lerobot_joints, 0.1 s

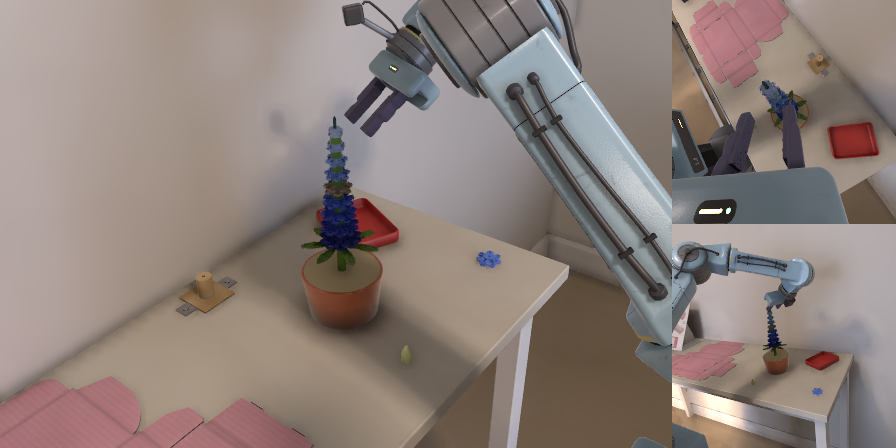R joints -2 44 -58 84 32 129 7, 605 -147 292, 33 70 -64, 91 -42 1, 35. Torso joints 429. Camera 64 521 665, 56 -64 -53, -77 -64 -4
{"j1.pos": -2.5, "j2.pos": 43.9, "j3.pos": -57.8, "j4.pos": 83.6, "j5.pos": 32.2, "j6.pos": 129.3, "j7.pos": 7.5, "grip.pos": 48, "t1.pos": 429.0}

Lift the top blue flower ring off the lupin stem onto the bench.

{"j1.pos": -4.9, "j2.pos": 44.0, "j3.pos": -58.9, "j4.pos": 84.4, "j5.pos": 34.0, "j6.pos": 128.2, "j7.pos": 8.9, "grip.pos": 48, "t1.pos": 429.0}
